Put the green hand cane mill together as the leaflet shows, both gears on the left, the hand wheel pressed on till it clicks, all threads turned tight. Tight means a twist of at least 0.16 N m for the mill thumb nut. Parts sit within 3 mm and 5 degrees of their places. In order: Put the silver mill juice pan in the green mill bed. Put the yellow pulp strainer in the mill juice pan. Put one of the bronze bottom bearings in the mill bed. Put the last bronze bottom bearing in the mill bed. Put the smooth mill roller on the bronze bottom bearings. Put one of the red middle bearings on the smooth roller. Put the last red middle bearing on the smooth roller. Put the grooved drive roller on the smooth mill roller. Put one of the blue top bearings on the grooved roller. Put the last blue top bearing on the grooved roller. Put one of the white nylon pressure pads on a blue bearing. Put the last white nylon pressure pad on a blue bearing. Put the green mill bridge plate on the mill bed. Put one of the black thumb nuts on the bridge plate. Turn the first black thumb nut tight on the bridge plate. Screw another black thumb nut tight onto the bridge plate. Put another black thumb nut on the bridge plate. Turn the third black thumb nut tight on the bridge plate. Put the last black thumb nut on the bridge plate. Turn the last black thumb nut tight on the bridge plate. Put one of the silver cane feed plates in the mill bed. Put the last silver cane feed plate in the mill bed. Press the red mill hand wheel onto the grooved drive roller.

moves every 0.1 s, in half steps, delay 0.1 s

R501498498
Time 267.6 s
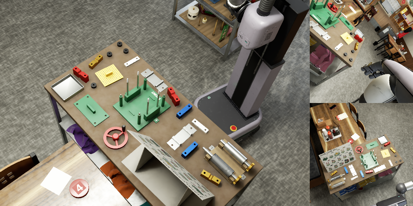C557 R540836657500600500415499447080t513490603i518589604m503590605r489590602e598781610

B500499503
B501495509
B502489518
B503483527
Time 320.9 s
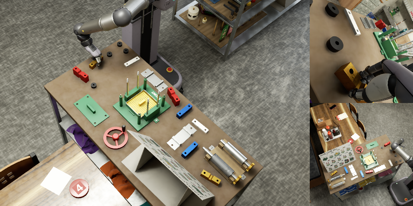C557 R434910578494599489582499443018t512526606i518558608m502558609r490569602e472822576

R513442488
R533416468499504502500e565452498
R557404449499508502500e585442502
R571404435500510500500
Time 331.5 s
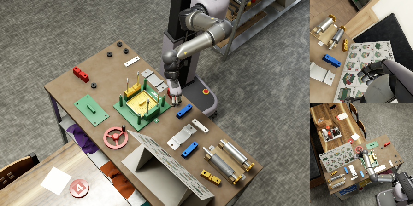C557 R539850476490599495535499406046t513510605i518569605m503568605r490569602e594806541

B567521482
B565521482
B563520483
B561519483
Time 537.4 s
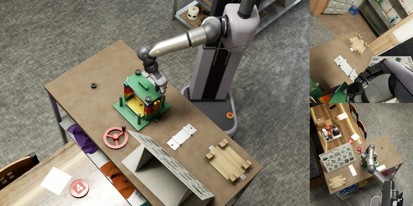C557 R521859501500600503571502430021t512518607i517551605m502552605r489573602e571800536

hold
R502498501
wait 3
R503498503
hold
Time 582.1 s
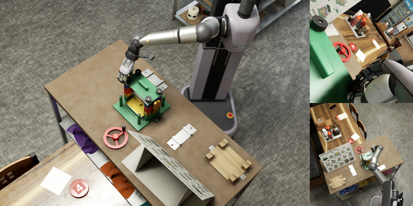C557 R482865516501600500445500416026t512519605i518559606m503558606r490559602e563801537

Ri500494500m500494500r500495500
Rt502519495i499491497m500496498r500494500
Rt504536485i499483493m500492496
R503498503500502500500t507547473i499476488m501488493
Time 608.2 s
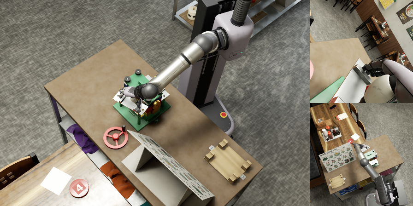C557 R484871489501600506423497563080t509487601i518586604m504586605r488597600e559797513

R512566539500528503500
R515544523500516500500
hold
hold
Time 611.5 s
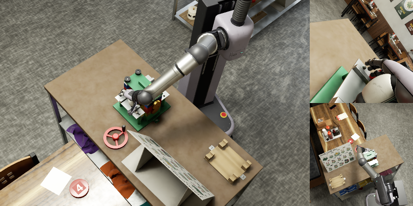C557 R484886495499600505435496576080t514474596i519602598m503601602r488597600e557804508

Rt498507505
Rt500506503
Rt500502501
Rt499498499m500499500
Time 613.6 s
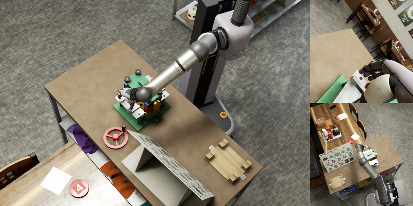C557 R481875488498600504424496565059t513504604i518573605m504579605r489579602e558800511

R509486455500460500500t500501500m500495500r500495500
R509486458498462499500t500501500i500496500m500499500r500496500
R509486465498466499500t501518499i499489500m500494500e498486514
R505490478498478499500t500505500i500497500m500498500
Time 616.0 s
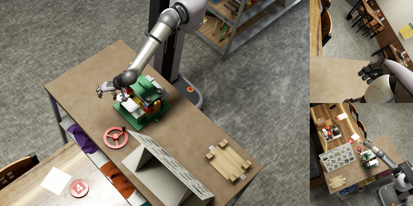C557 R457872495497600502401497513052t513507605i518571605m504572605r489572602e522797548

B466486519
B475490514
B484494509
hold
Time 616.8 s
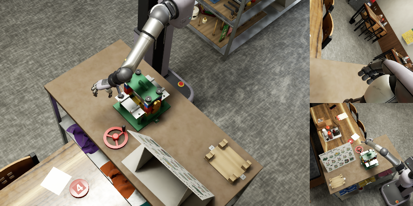C557 R453872496497600502400497509052t513507605i518571605m504572605r489572602e515797553

hold
hold
hold
R508506488500486500500
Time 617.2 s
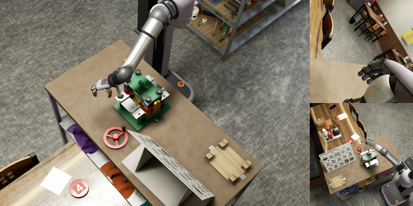C557 R453872496497600502400497508052t513507605i518571605m504572605r489572602e514797553

R515514473500470500500
R521520463500460500500
R522520458498456499500
R523520457498454499500
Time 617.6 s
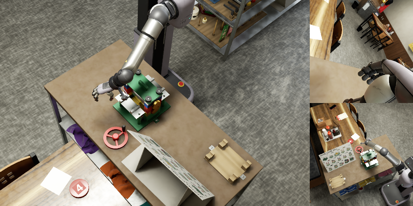C557 R456876490497600502401497488052t513507605i518571605m504572605r489572602e514798552

R523520457500452497500
R523520457500452497500
R522520456498454499500
R521520457498454499500
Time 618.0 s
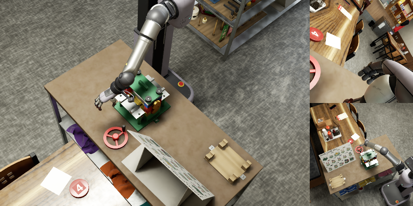C557 R460879482498600501408498460052t513507605i518571605m504572605r489572602e510799552

R522520458498454499500
R523522457498454499500
R523522457500454500500
R523522457501454498500
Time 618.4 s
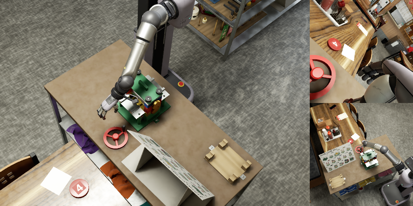C557 R464884474498600500423499436052t513507605i518571605m504572605r489572602e505802551

R522522458500452497500
R519524459500452497500
R519526459498454499500
R520530462498454499500
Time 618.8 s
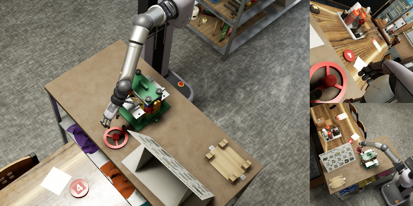C557 R467888467499600500445500416052t513507605i518571605m504572605r489572602e495807550

R520532464498456499500
R515540473500460500500
R509544484500468500500
R504534493500480500500
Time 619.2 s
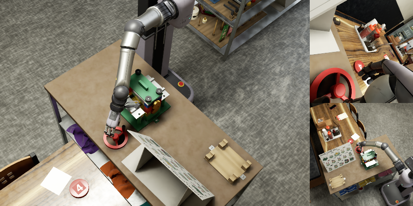C557 R470895461500600500467500405052t513507605i518571605m504572605r489572602e486816549

hold
hold
hold
hold
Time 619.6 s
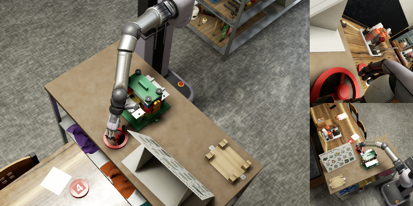C557 R470897461500600500471500404052t513507605i518571605m504572605r489572602e484819549

R505514504e492512501
R506528505498498499500e491518498
R506538505
R502538504
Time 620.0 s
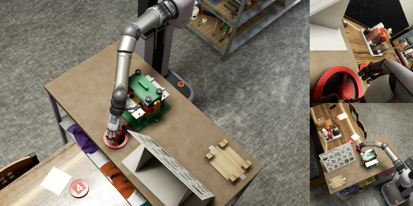C557 R471902461500600499472500404052t513507605i518571605m504572605r489572602e484821549

R502536501
R500534503
R502522501
hold
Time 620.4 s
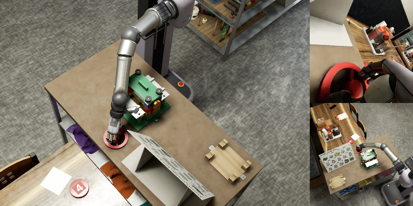C557 R470908461500600499472500404052t513507605i518571605m504572605r489572602e484825547

R503502503
hold
hold
Rt500506500i500494500m500494500r500494500
Rt500519500i500488501m500488501r499487501
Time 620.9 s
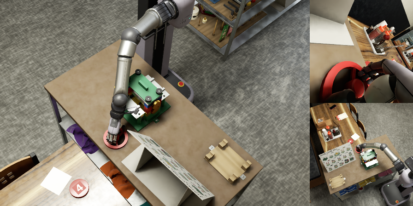C557 R471908461500600499472499404050t513508605i518570605m504571605r489571602e484825547

Ri500488501m500488501r499488501
Ri500488500m500488500r500488500
Rt500510499i500492499m500492499r501489499
Rt500513498i500488498m500487498
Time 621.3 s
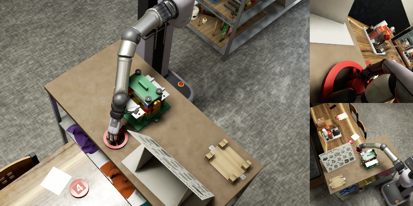C557 R471908461500600499472499404026t513521605i518559606m503559606r489555603e484825547

R500498503t501519495i499484496m500485496
Rt501522494i499484496
Rt500524493m500486495
Rt500526492
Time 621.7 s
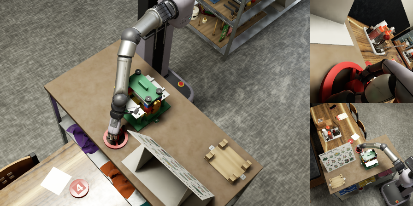C557 R471908461500600499472500404023t512520606i518556606m502556607r489551602e484825547

Rt500529491
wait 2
R502478501
R500454503
R502426501500500500500
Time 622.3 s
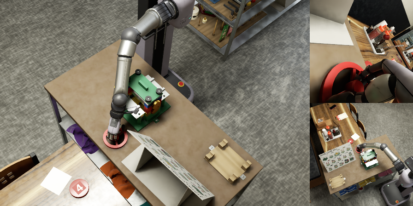C557 R470904461500600500472500404023t511520606i518556606m502557607r490551602e484823548

R503408503
R503408503
R502420501e507462514
R500448503
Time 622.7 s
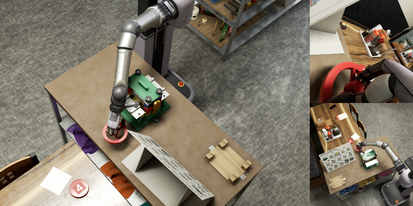C557 R471891461500600500472500404023t511520606i518556606m502557607r490551602e484815551

R502472501
hold
hold
hold
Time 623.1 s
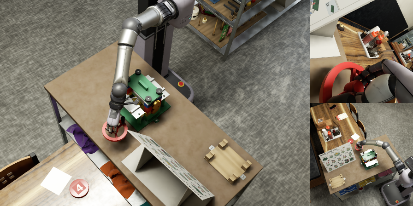C557 R471888461500600500472500404023t511520606i518556606m502557607r490551602e485813552

hold
B497502494
B491504482
B484508470
B479511459
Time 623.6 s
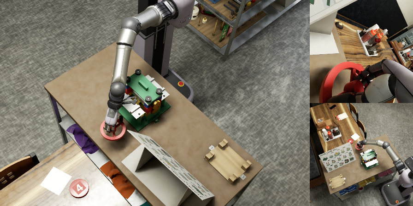C557 R461888468500600500467500406023t511520606i518556606m502557607r490551602e479813558

B474514448
B469516439
B466518433
B464520428
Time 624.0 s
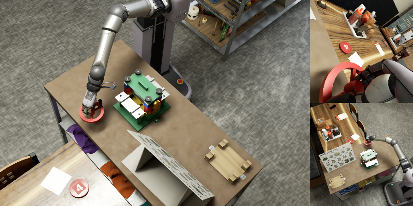C557 R431888494500600500453500412023t511520606i518556606m502557607r490551602e461813584

B463521425
B462521424
B463520426
B465520429
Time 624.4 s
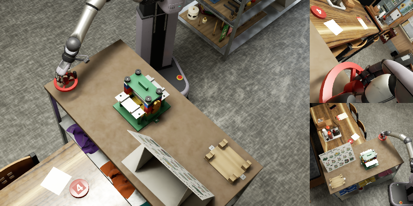C557 R395888540500600500434500425023t511520606i518556606m502557607r490551602e445813621

B467518435
B471516442
B476513451
B481510462
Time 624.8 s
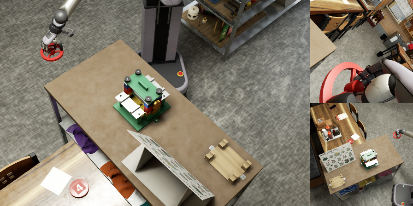C557 R374888585500600499421500439023t511520606i518555606m501557607r490551602e439813652

B486506474
B493503486
hold
hold
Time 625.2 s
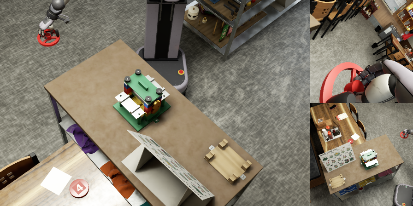C557 R369888601500600499417500444023t511520606i518555606m501557607r490551602e438813661

hold
hold
hold
R503496503
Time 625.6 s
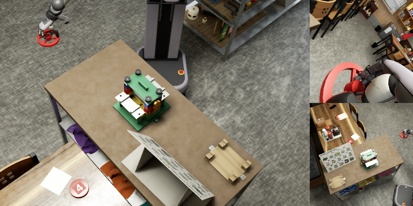C557 R369888600500600500417500444023t511520606i518555606m501557607r490551602e438813661

hold
hold
R529494478495504488500e505498488
R557490454491508474500
R578488435486512464500
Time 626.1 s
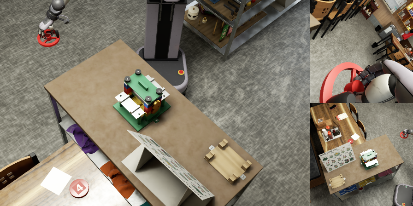C557 R371888598504600498417502445023t511520606i518555606m501557607r489551602e439813660

R585490431484514460500
R588490430482514459500
R590490432480514459500
R593490434480514459500
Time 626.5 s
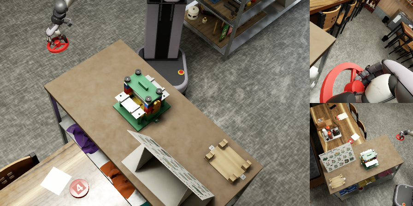C557 R387886586527595487415518451023t510521606i518555606m501557607r489551602e440813657

R594490436478512461500
R594490438478512461500
R594492438478514461500
R596492443478514461500
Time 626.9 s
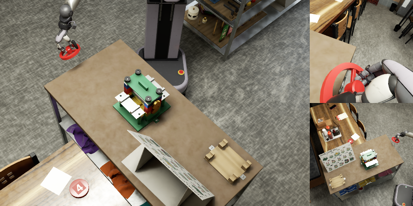C557 R404885573547584473417532454023t510521606i518555606m501557607r489551602e440813656

R598492444477514462500
R601492446476514464500
R602492448474512462500
R604494449473512464500
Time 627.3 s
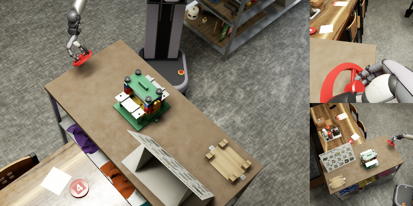C557 R421884563562566458422545456023t510521606i518555606m501557607r489551602e440814655

R602494451473514464500
R605494453472514465500
R606494456472514465500
R609494456470512467500
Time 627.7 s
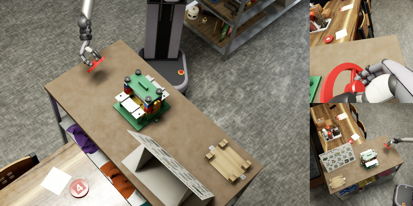C557 R440882553570543443429554454023t510521606i518555606m501558607r489551602e438818655

R610496457470512467500
R612496458469514466500
R607496460469514468500
R595494460474512472500
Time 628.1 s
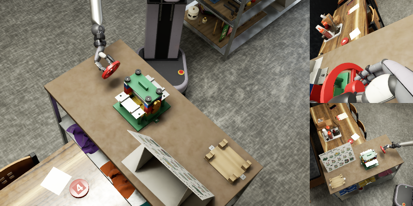C557 R460881544572517432437559449023t509521606i518555606m501558607r489551602e436829652

R578494461478510479500
R549496473
hold
R507496498497500497500
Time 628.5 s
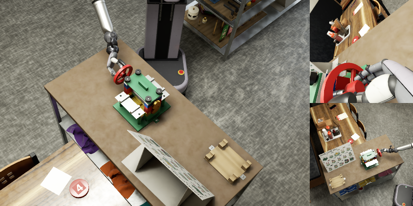C557 R472880538569501427441560446023t509521606i518555606m501558607r489551602e437837648

hold
hold
hold
hold
